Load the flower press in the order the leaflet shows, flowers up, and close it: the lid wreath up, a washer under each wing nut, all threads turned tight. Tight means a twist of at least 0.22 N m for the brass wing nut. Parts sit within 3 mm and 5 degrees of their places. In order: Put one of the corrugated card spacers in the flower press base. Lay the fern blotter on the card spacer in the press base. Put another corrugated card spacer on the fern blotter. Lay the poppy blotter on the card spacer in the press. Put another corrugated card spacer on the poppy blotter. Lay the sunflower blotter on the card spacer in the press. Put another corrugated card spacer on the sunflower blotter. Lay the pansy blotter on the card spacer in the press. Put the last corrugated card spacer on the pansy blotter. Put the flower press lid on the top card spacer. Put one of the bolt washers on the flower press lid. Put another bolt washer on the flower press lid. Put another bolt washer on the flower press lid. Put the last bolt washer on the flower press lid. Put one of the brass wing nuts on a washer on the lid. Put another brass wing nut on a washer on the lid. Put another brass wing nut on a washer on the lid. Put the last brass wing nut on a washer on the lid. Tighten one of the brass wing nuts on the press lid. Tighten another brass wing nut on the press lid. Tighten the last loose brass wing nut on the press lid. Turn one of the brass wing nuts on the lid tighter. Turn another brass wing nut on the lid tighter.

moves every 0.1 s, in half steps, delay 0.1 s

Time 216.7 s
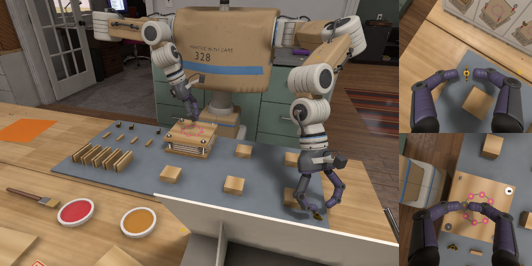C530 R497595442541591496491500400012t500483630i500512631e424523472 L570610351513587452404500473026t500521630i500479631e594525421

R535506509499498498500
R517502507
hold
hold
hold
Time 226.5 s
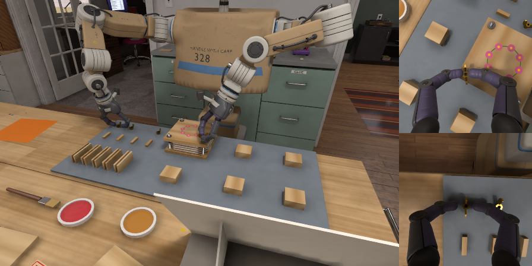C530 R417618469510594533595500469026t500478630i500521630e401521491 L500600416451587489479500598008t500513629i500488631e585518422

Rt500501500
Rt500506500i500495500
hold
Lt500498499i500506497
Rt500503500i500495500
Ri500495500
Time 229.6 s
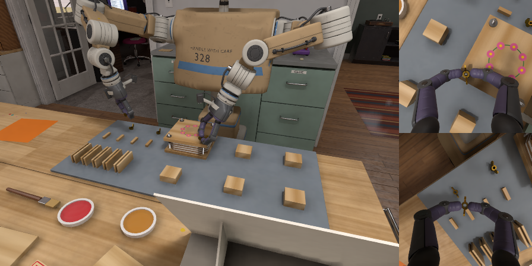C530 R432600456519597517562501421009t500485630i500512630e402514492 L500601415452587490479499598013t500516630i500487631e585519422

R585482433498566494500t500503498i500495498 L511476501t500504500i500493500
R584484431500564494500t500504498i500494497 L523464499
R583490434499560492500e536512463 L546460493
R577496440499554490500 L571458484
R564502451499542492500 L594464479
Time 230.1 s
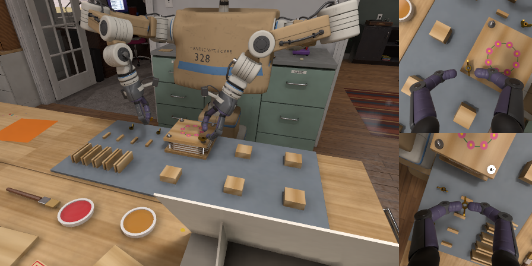C530 R455596437529596502507500400008t500486630i500511630e410517482 L503596415451587490479500598031t500524630i500477630e591515423

R549506462500530494500 L607472474
R526506478499516496500 L600480477e592494524
R514504491499508498500t500502499i500496499 L585482482
Ri500497499 L556486490
L530492494
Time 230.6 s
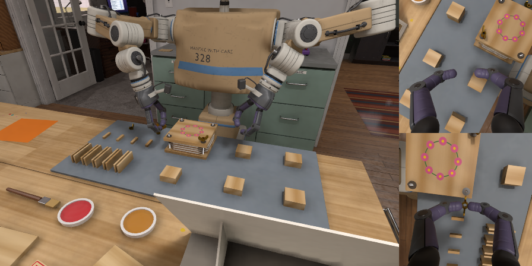C530 R468597426533594493478501403008t500486630i500511631e416521477 L530588408451587490479500598031t500524630i500477630e616512429

R497498503497500499500i500496498 L514496497
hold
hold
hold
L499496503
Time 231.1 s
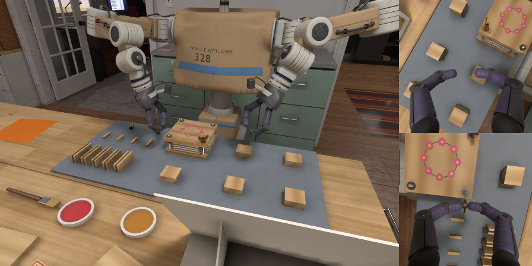C530 R468597426533594492477500403009t500486630i500512631e416521477 L534588407452587490479500598031t500524630i500477630e619513430

hold
R497498503 L497496503
L497496503
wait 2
R505500503
R511500501
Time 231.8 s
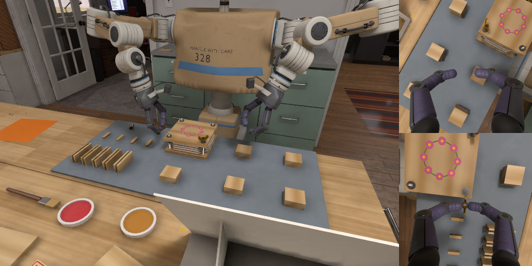C530 R468597426533594492477500403009t500486630i500512631e415521478 L534587407452587490479500598031t500524630i500477630e619512430

R518502498
R522504497
R520506495
R518506496
R510504499
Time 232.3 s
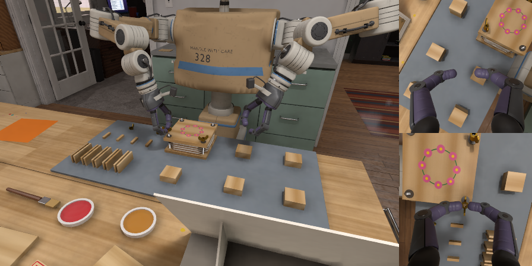C530 R473599425533594492477500403009t500486630i500512631e419522475 L534587407452587490479500598031t500524630i500477630e619512430

hold
R499500504 L499496503
hold
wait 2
R501498502
hold
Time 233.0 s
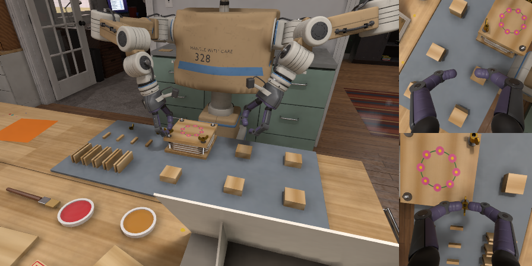C530 R474600425533594492477500403009t500486630i500512631e420523475 L534587407452587490479500598031t500524630i500477630e619512430

R501500502
R499502503
R499504503
R499504503
hold
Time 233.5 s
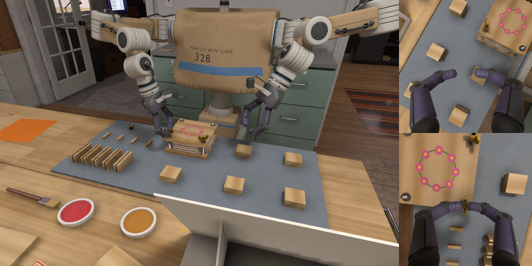C530 R474601425533594492477500403009t500486630i500512631e420523474 L534587407452587490479500598031t500524630i500477630e619512430

R499500504t500501499i500497498
Rt500501500i500499500
Rt500499500i500501500
Rt500497500i500503500
Rt500494500i500505499
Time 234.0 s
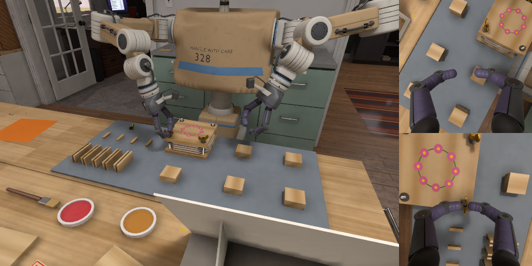C530 R474602425533594492477500403010t500486630i500512631e420524474 L534587407452587490479499598031t500524630i500477630e619512430

R501498502t500490500i500512499
Rt500493500i500510499
Ri500506500
hold
hold
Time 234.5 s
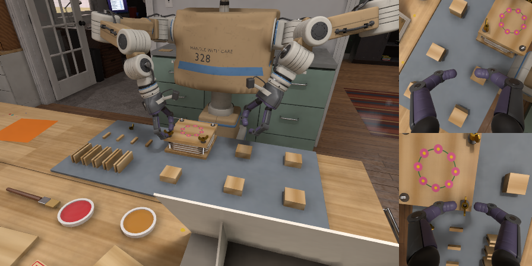C530 R474602425533594492477500403029t500476630i500523630e420524474 L534587407452587490479500598031t500524630i500477630e619512430

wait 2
R499496503t500502500
R499494503t500504499i500496499
R497488503t500501500i500499500
R492478509501494502500t500502499i500497499
R485470518501484504500t500498500i500500501
R467470534502464506500t500501499i500497499
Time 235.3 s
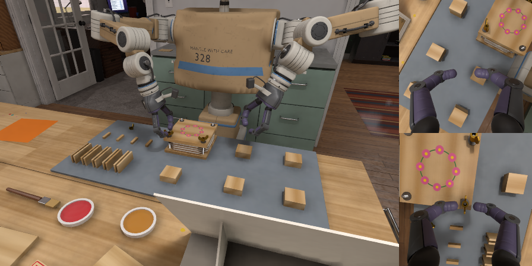C530 R473599425533594493479500402026t500478630i500521630e419522475 L534587407452587490479499598031t500524630i500477630e619512430

R449476549504444507500t500500501i500500501
R431488565506426506500e492460515
R420500576510414503500
R415506579511408496500i500501500
R416508581512408492500
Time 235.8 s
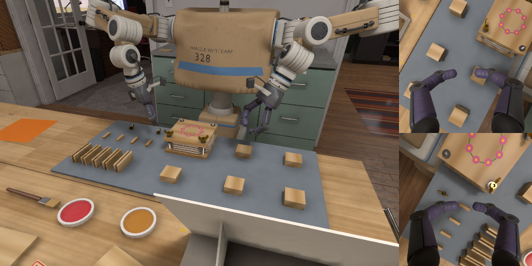C530 R461595437528596509524503403025t500479630i500520631e417514479 L534587407452587490479499598031t500524630i500477630e619512430

R417512579513412487500
R422520575516420484500
R432536567514432485500
R441550558513446487500e512516485
R458550544509466490500
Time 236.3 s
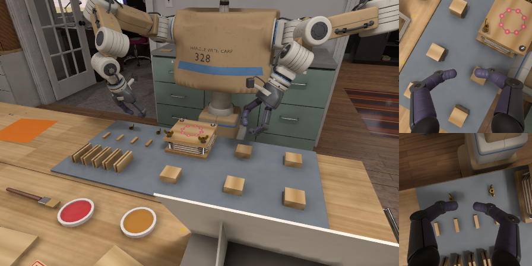C530 R439599457519590538585504448026t500479630i500521631e416511480 L533587407452587490479500598031t500524630i500477630e619512430

R472540529504480494500
R486524515501490497500
R494510508
hold
hold
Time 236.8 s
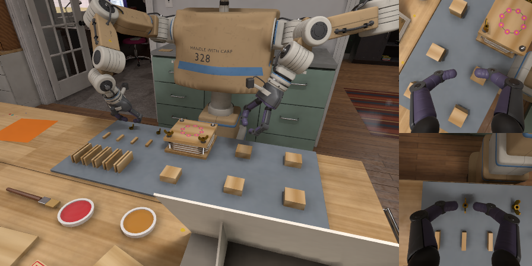C530 R431610465515587547595500470026t500479630i500521631e416515478 L533587407452587490479500598031t500524630i500477630e619512430

hold
R501504502
R501510502
R501518502e501526491
R501524504e506534492
R503528503
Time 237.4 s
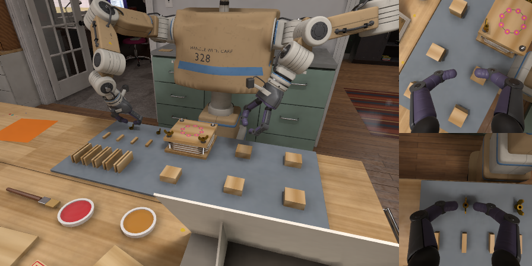C530 R431612465515587547595500469026t500479630i500521631e416518478 L533587407452587490479500598031t500524630i500477630e619512430

R501524504
R501512502500500500500
R501506502
hold
hold
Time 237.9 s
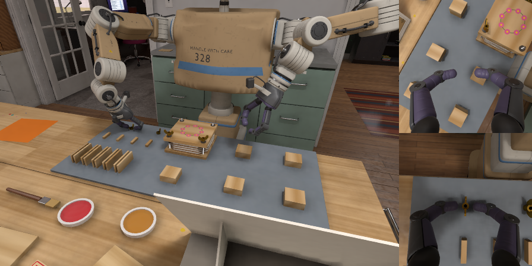C530 R431618465515587548595500469026t500479630i500521631e416522477 L533587407452587490479500598031t500524630i500477630e619512430

Rt500505500i500495500
hold
hold
Rt500503500i500495500
Ri500495500
Rt500502500i500495500
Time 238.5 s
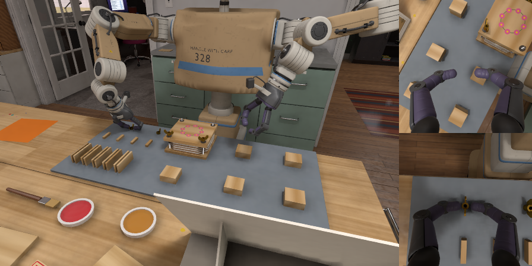C530 R431618465515587548595500469016t500483630i500516630e416523477 L533587407452587490479500598031t500524630i500477630e619512430

Rt500503500i500495500
Rt500504500i500495500
Rt500499500i500499500
Rt500501499i500497498
Rt500502498i500495497
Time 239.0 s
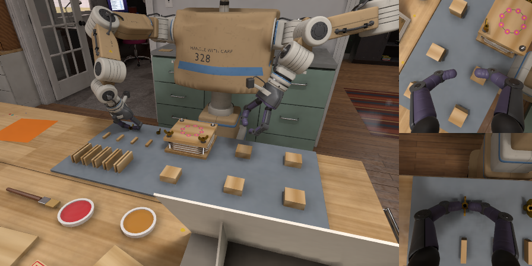C530 R431618465515587548595500469010t500485630i500512631e416522477 L533587407452587490479500598031t500524630i500477630e619512430

Rt500501499i500497498
Rt500502500i500497499
hold
hold
hold
R501492504
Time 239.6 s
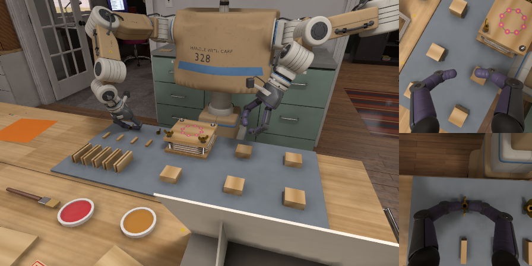C530 R431618465515587548595500469009t500485630i500511630e416523477 L533587407452587490479500598031t500524630i500477630e619512430

R501488504t500502499i500496498
R501484502
R501482502i500497499
R503476501500502500500
R507468502500506500500
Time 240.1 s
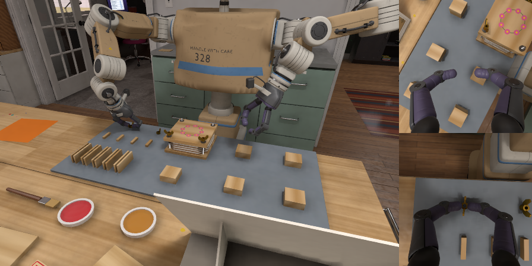C530 R431615465515587547595500469009t500485630i500511630e416521477 L533587407452587490479500598031t500524630i500477630e619512430

R521452499499516503500
R536438494495526504500
R557434487495540504500
R575438483494552502500
R588452481496560501500i500496498
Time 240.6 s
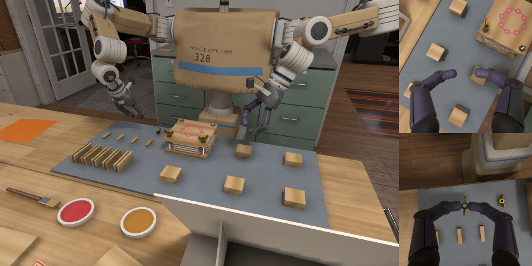C530 R437604463520588543590501456009t500485630i500511631e412514482 L533587407452587490479499598031t500524630i500477630e619512430

R594468479497564499500t500503499i500495498
R595482476501564496500e481528506
R595490476503562490500t500504498i500494497e490532501
R592500477503552490500
R580506481504540492500
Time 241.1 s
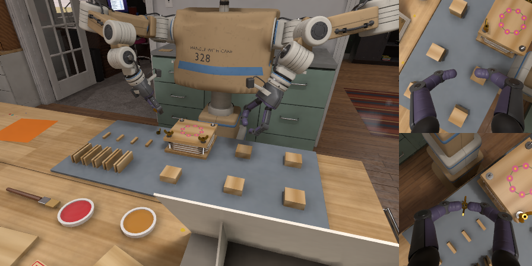C530 R464595456540589523549500413008t500486630i500511631e407518486 L533587407452587490479500598031t500524630i500477630e619512430

R559508486502526493500
R539508491501514496500
R518504498
R507500502499502498500t500502499i500496499
Ri500497499
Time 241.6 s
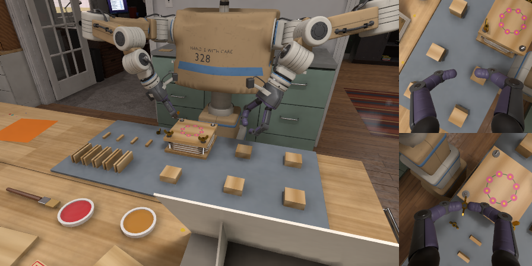C530 R478597452547587515529501404008t500486630i500511631e408524482 L533587407452587490479500598031t500524630i500477630e619512430

hold
hold
R505500503
R510502505
R517502507
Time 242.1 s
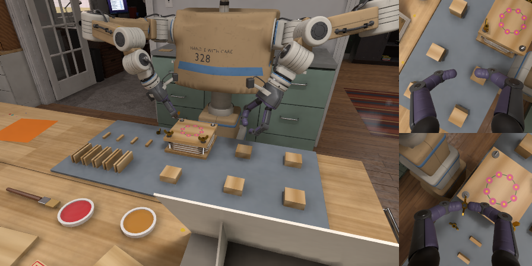C530 R478597452548587515529501404009t500486630i500511631e408524482 L533587407452587490479500598031t500524630i500477630e619512430

R522504507
R522506507
R517506507
R510504505
hold
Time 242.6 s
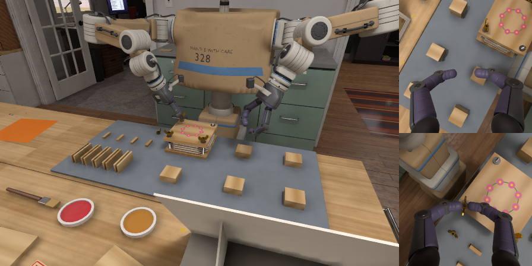C530 R483599453548587515529501404009t500486630i500511631e410526481 L534587407452587490479500598031t500524630i500477630e619512430

R501500504
hold
R499498503
hold
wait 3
R499500503
